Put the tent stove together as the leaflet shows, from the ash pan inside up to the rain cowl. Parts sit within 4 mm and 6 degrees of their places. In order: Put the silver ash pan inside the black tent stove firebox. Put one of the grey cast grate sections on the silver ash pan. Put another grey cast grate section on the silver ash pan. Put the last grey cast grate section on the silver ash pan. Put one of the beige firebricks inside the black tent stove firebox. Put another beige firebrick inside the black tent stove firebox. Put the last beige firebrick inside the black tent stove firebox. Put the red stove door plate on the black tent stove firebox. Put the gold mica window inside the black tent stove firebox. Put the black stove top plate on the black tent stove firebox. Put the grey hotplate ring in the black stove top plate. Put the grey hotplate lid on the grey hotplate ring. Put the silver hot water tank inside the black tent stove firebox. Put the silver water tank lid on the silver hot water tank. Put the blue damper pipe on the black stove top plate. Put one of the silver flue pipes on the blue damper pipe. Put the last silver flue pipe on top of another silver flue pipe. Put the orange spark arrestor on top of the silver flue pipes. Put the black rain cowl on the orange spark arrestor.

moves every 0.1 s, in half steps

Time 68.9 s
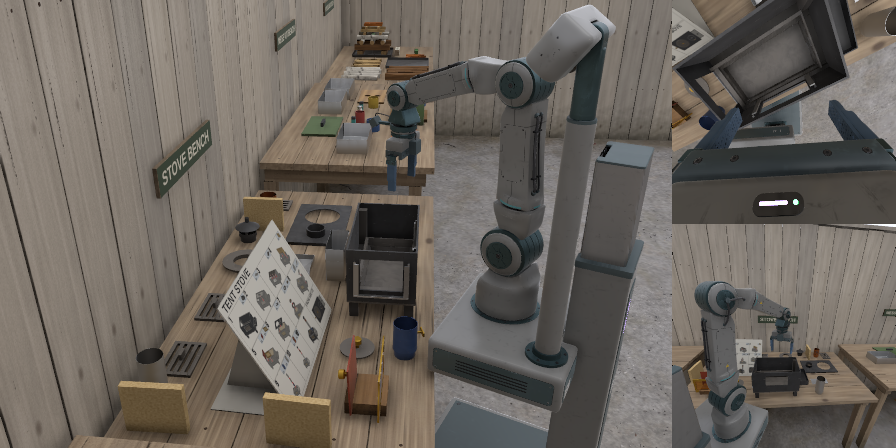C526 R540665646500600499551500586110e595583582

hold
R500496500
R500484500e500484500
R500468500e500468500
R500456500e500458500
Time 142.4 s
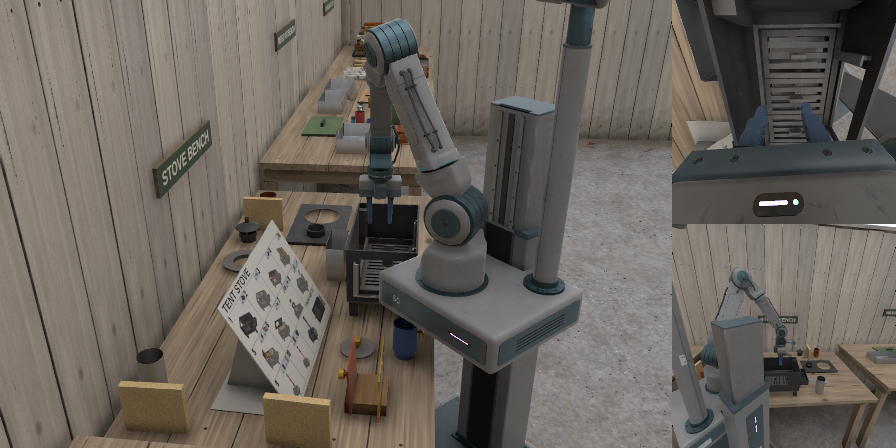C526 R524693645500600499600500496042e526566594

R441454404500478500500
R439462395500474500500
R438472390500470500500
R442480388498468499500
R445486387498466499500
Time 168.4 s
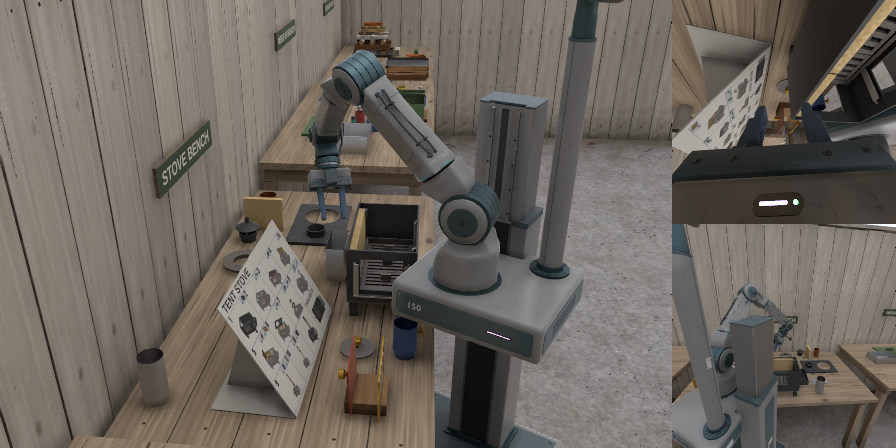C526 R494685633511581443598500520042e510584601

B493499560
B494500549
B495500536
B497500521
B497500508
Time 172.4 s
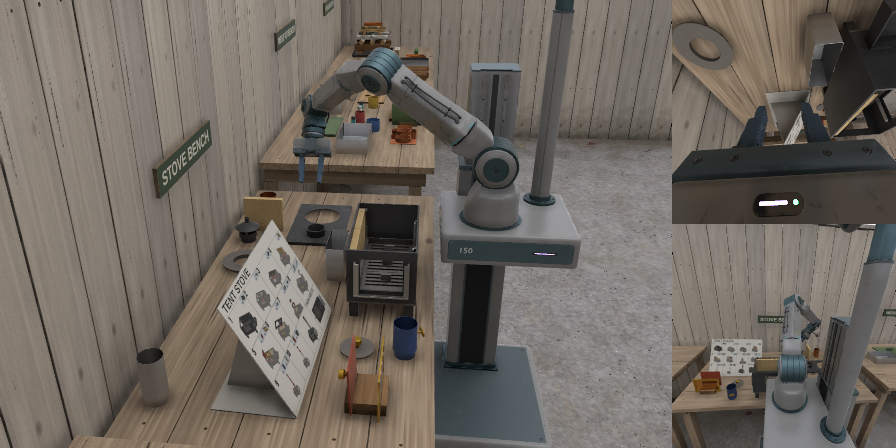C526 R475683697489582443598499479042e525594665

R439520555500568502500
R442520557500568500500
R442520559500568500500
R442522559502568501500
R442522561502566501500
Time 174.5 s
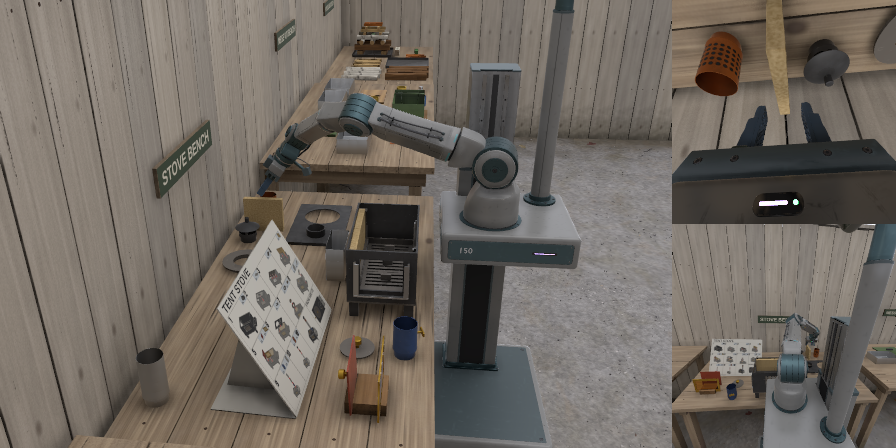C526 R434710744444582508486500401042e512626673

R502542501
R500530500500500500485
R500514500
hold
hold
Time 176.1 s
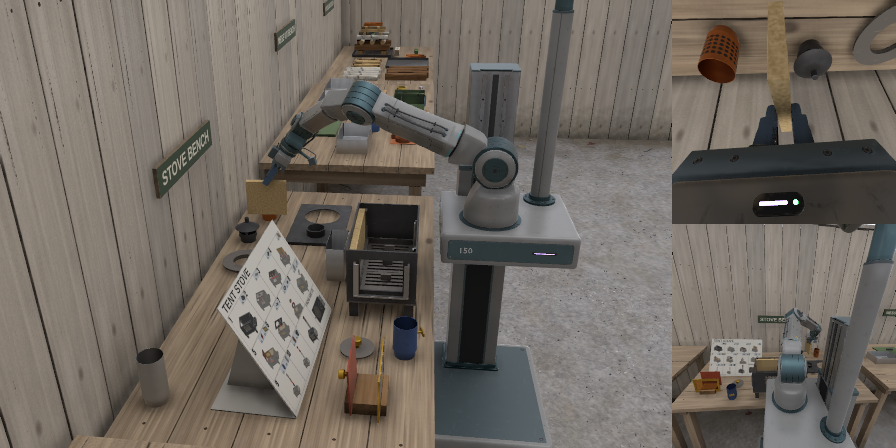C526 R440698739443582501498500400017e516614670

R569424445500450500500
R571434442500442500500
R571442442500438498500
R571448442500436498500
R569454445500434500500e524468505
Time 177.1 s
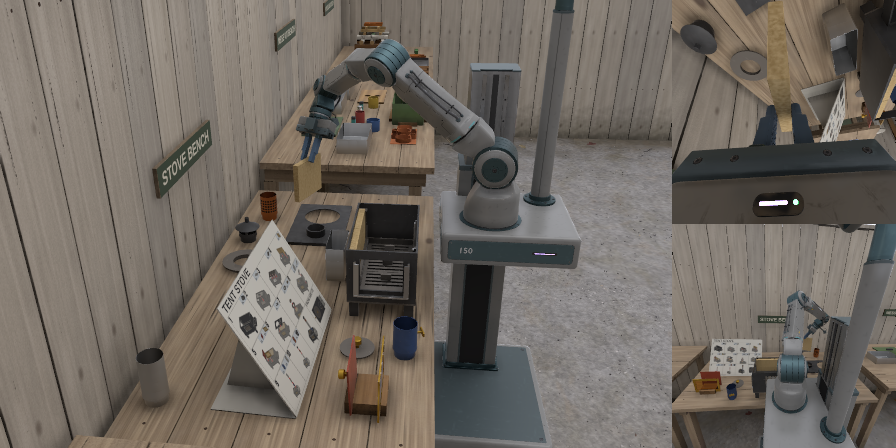C526 R476670710475582448590500456017e531589669

R568468455500430500500
R568468455500430498500
R568468457500430498500
R568470459498430500500
R570472459498430500500
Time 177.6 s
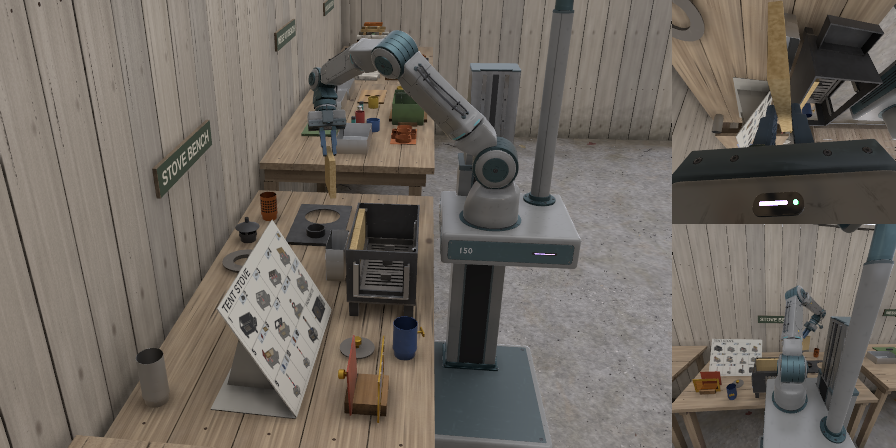C526 R494662698511582443598500519017e535583664

R571472461500430500500
R570472459500430498500
R570472459500430498500
R573474460500432500500
R574476458500434500500
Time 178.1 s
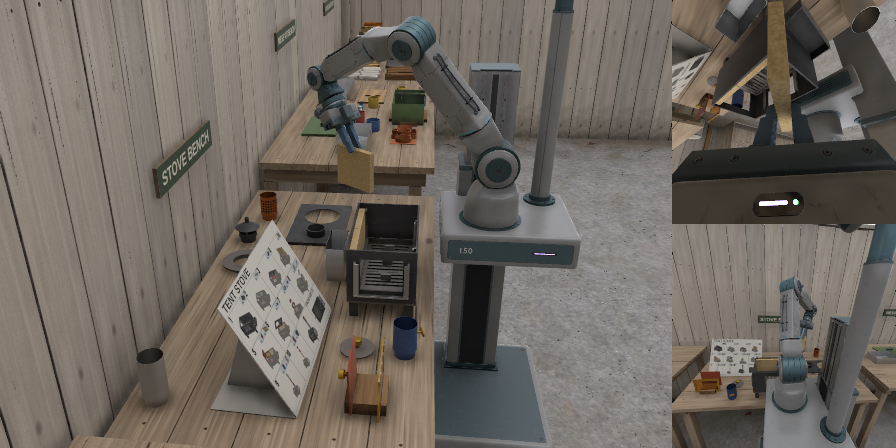C526 R513655687542582461568500573017e546572653

R574480458500436500500
R574488456500438498500
R572498456500446498500
R565512460500454500500
R548532470500468500500
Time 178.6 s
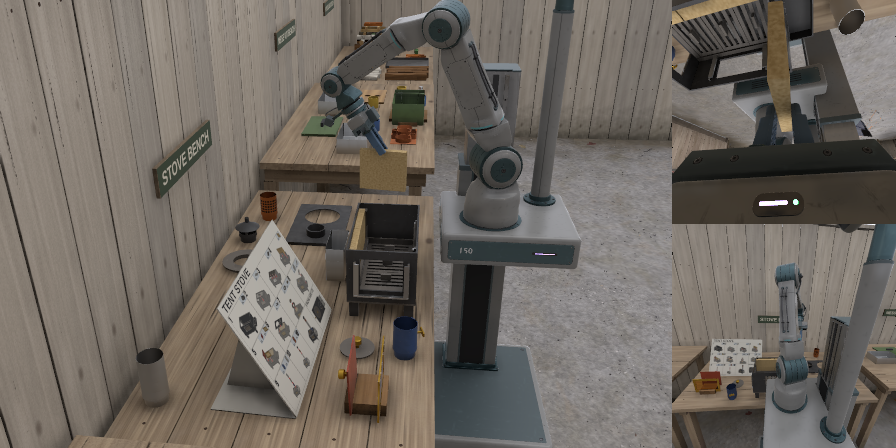C526 R532654675556582487522500597017e565562645

R532548478500480498500
R516556488
R505560497
R500566500
R500574500
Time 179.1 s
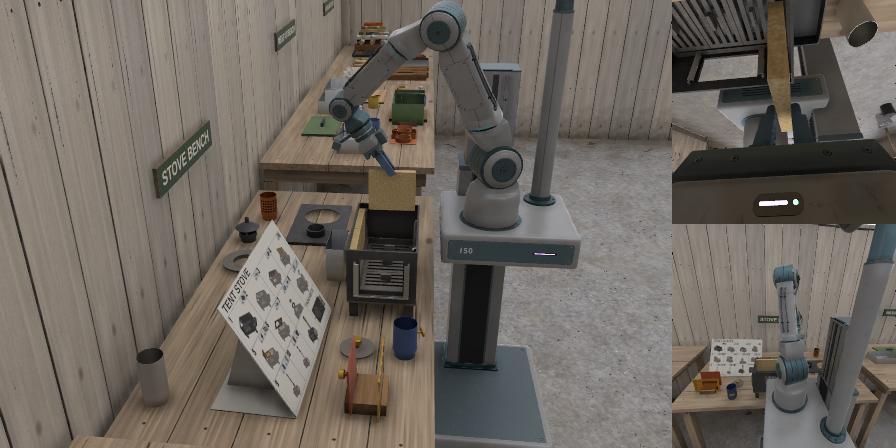C526 R537670672558581492514500599017e560564643

R500580500
R500580500
R498562500
R500542500
R502520500
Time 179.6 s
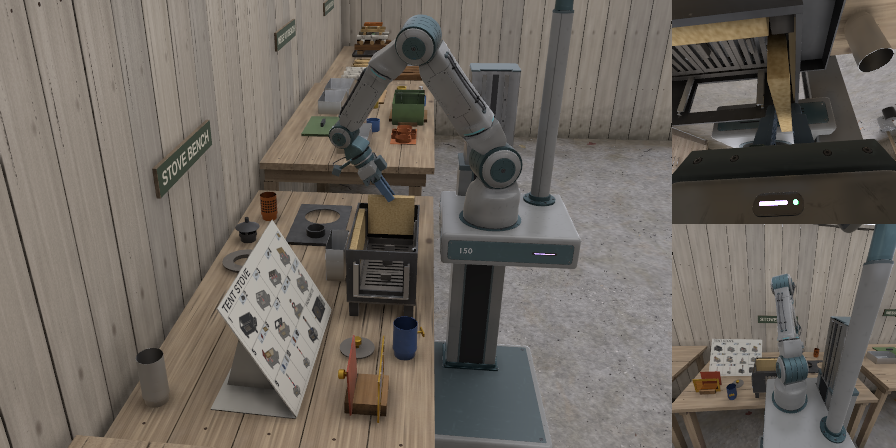C526 R537688672558581492514500599017e546572643

R500506500
hold
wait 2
R499500502
R497502507502500501500
R496504509
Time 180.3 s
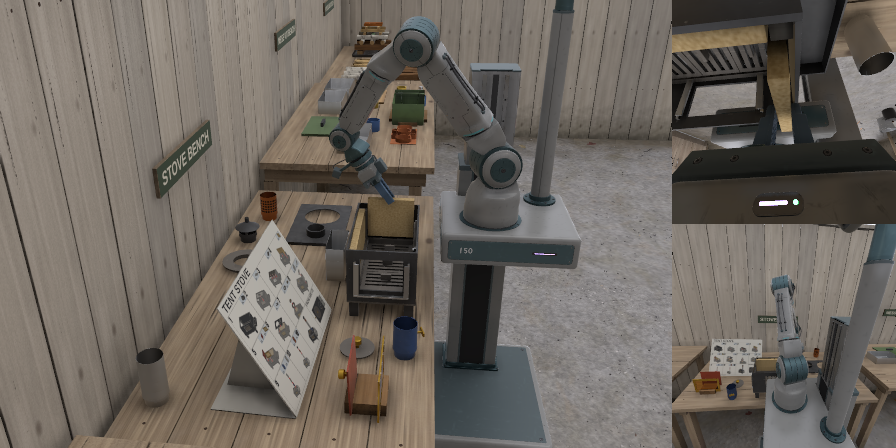C526 R536689673557582492514500599017e545572643

R497506507
R499508504
R500508502
R500508500
R500508500500500500500
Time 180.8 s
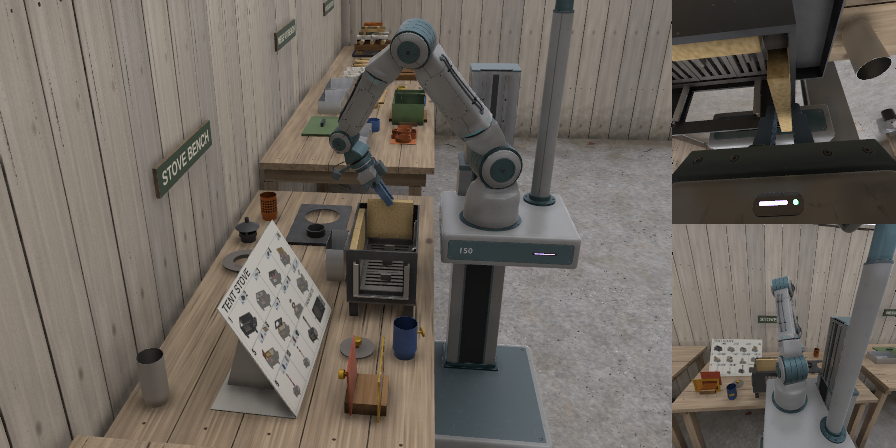C526 R536691674557582493514499599017e544573643

hold
hold
hold
R500500500500500500511
hold
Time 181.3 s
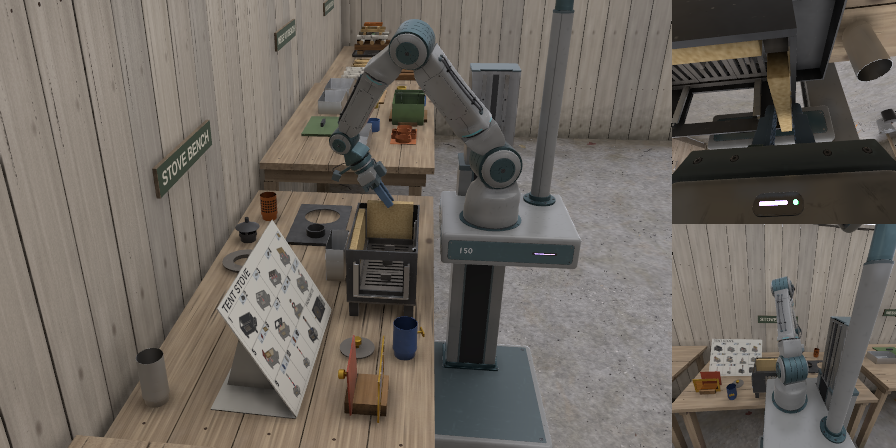C526 R536692674557582493514499599029e543574644

hold
hold
R500498500
R500494500
R500482498
R499464496
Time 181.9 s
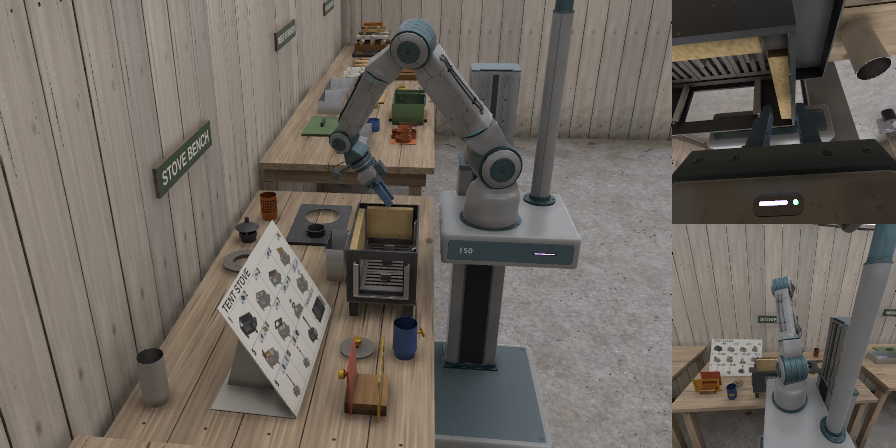C526 R536690674557582493514499599028e544573643

R494456477
R490460447
R480472414500498500514
R474484389
R471494375499500502500
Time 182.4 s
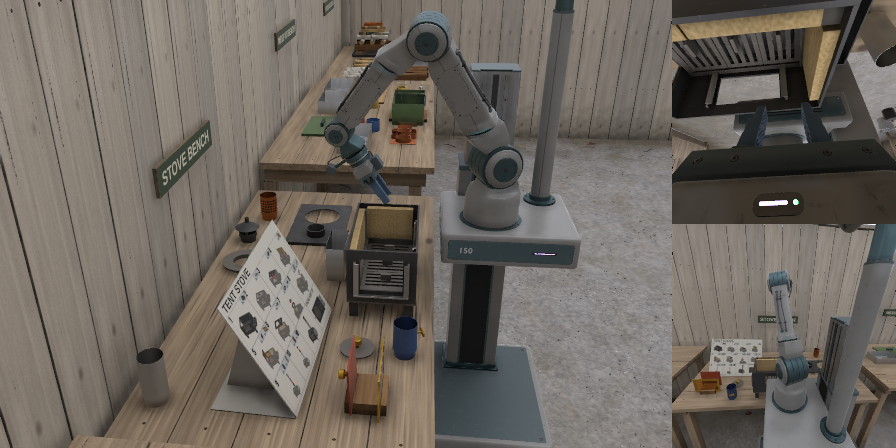C526 R532681657557582493513499599042e552568637

R469500370
R467506370499502502500
R467510370
R468512372499500502500
R470512372499500504500
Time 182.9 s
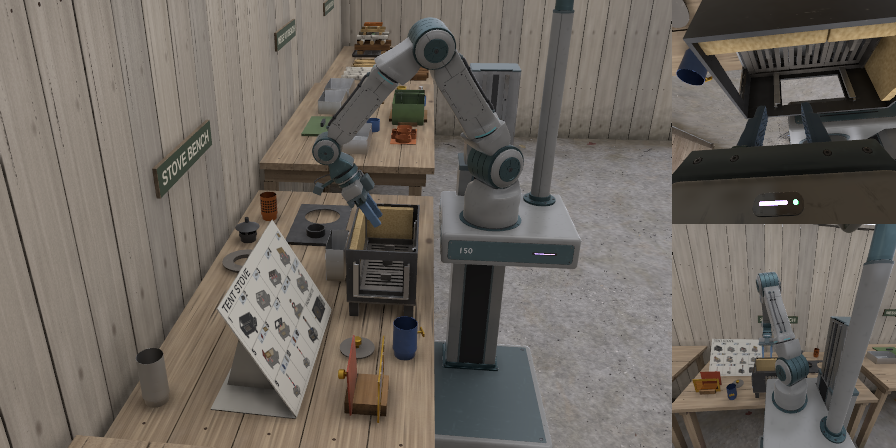C526 R523683623555583493513499599042e552571624

R469514370
R467516370499500504500
R468518372
R468520372
R468522372499502504500
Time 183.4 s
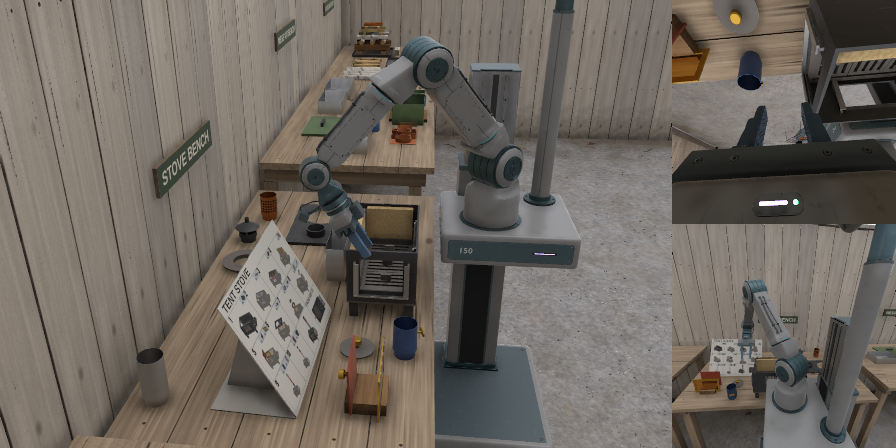C526 R514687589553585494512499599042e547579609

R468522372
R468524374
R468528374499500502500
R468532374499500504500
R469536376
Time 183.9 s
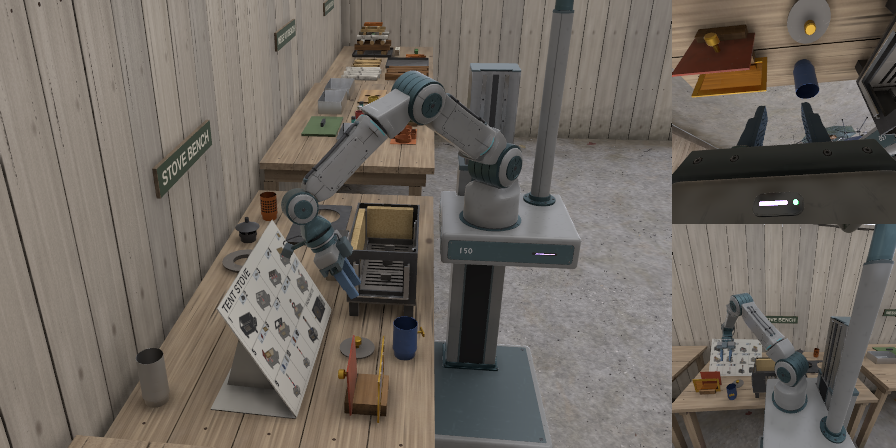C526 R506694555551586494513499599042e541596593

R469544384
R472550398
R478552423499502502500
R487550454
R491538480
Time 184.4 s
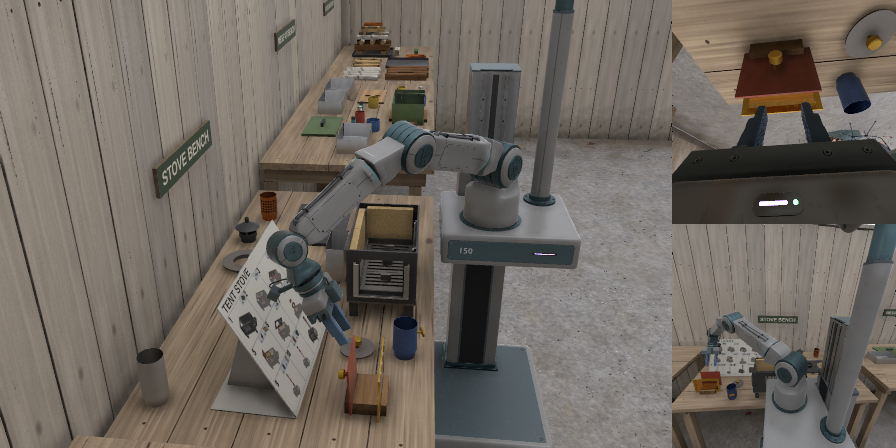C526 R500706531550587494513499599042e535619582

R494518493
hold
hold
hold
hold
R498528500
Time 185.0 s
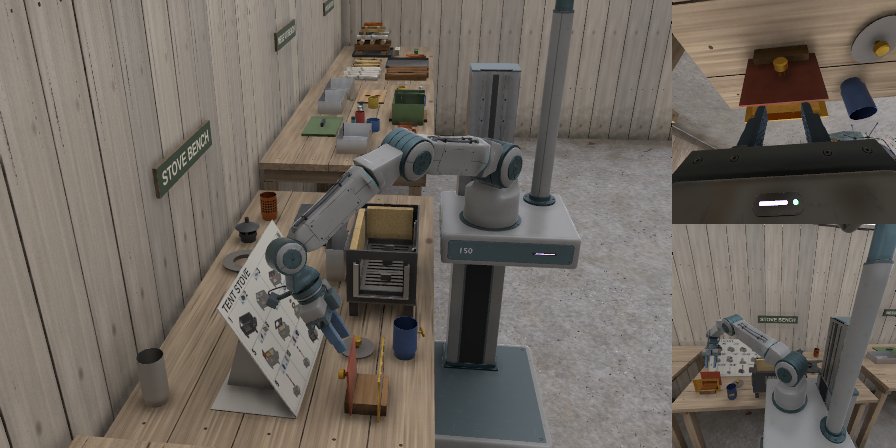C526 R499708530549587493513500599042e535621581

R498558500
R498586499
R500594498
R504584501
R508562500500500500500
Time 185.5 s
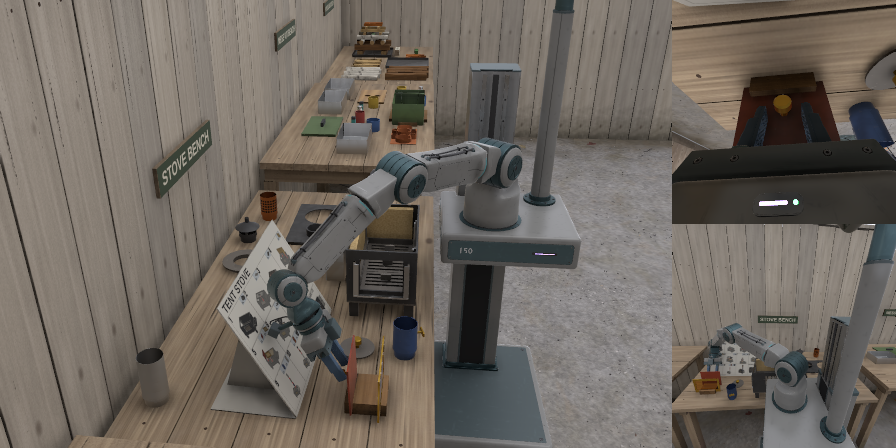C526 R499729530550587494513500599042e532635580

R510540498
R508526498500500500489
R504512499
hold
hold
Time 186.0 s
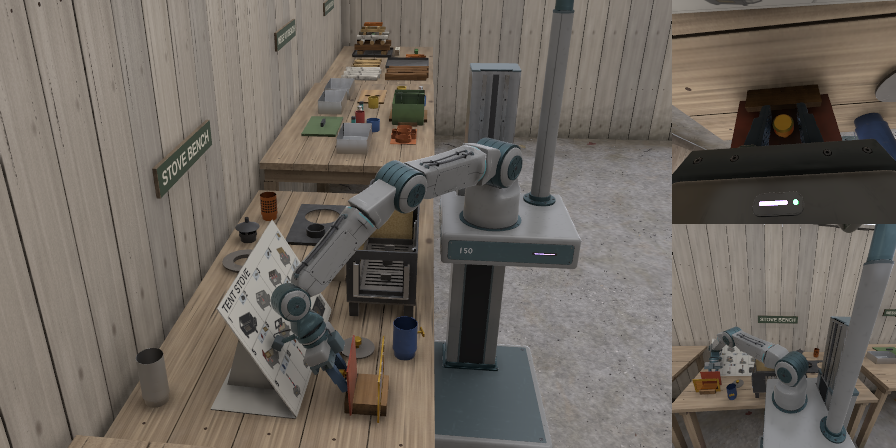C526 R500735529550586494513500599031e531639579

R500500500500500500469
hold
hold
hold
R500496500
R500472500
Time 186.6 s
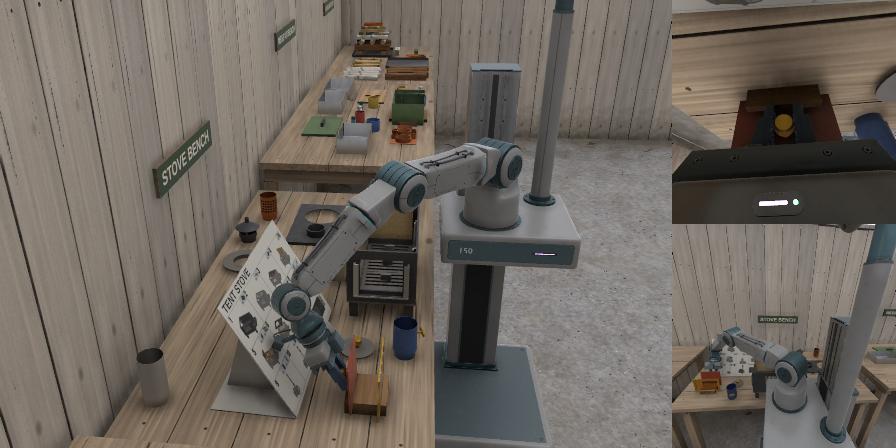C526 R501735530550586494513500599021e531639579

R502444501500498502500
R505414513500494500500
R509398531500488500500
R517396556500476500500
R526404576500464500500
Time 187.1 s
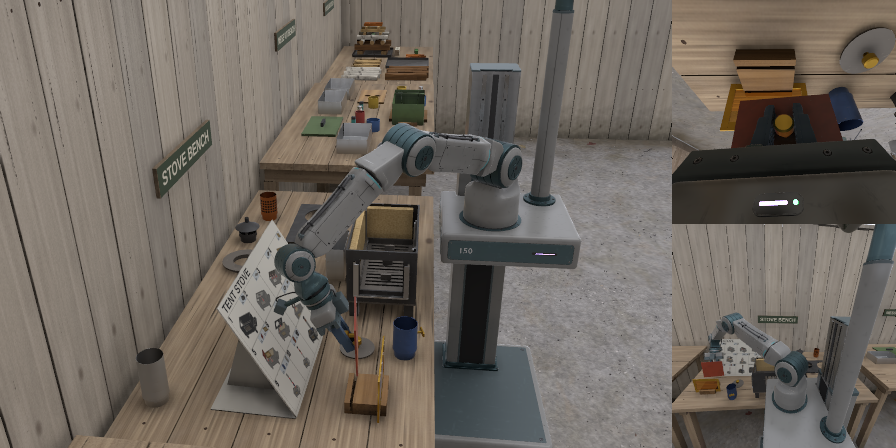C526 R504712538549587500500500600021e536619581

R529418588501452498500
R527428590501444498500
R527436590502440500500
R527442588502438500500
R526446586502436500500
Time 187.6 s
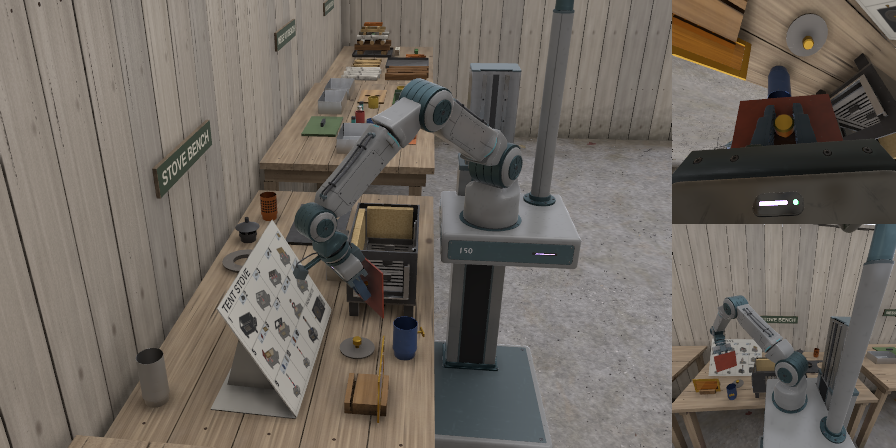C526 R512695561542587525449500586021e545596588

R524450585501434498500
R522452585500434498500
R523454587500434500500
R525456589502436500500
R525462591502438500500
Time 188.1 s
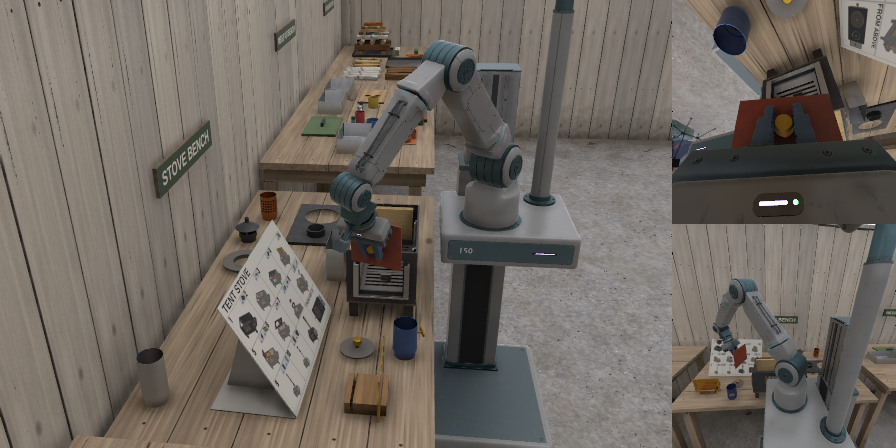C526 R518683585521587544409501543021e558578599

R525474589502446500500
R524488583502454500500
R519516561502470500500
R511538537500484500500
R504544516
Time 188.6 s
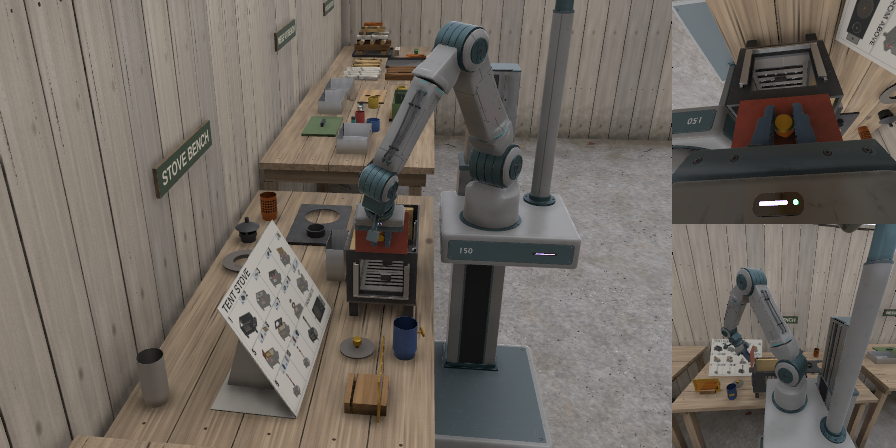C526 R523687601507588548401501514021e566569608

R501536504502498500500
R500520500
hold
R500498500
hold
hold
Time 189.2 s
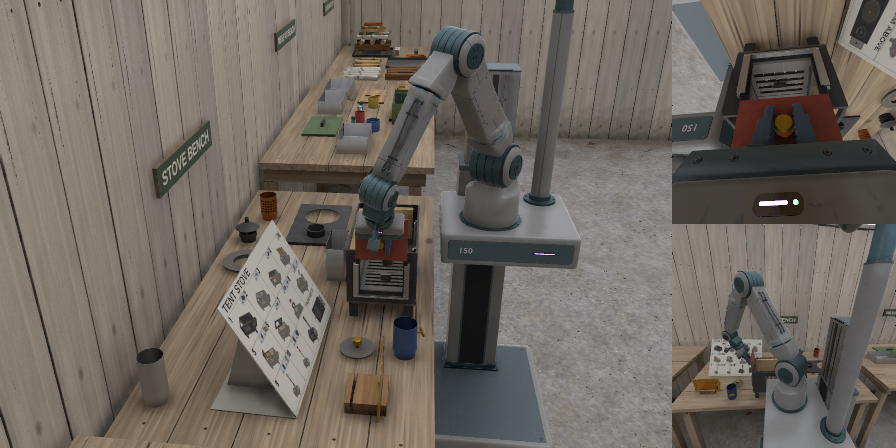C526 R523691601507587548401501513021e564571605

R502502500
R502506500
R502508500
R500508502
R501508504
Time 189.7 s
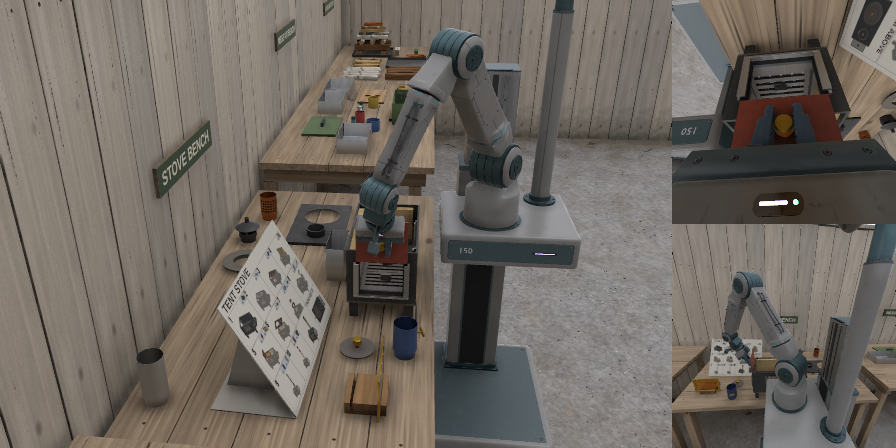C526 R524693601507587548401501513021e563572604

R500508502
R500508500
R500508500
R500508500
R500508500
